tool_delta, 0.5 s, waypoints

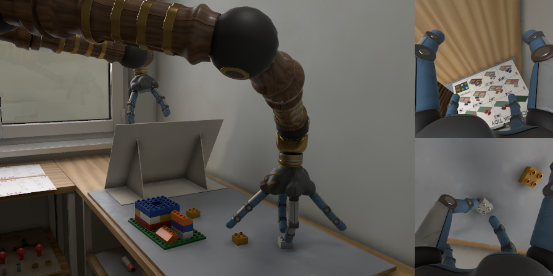R 214 415 975, 0 100 0, -2 0 100, 40, tips 0 -30 179, 146 0 157, 0 30 178, -145 0 159. L -251 216 1735, 20 97 -14, 59 0 81, 195, tips 0 110 179, 110 0 179, 0 -110 179, -110 0 179. Base. Camera 469, 0 18 98, 100 -2 0

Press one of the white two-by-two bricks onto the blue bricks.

R500500517501499496487t500505500i501500500m500494500r498500499 L500500500 B500500500
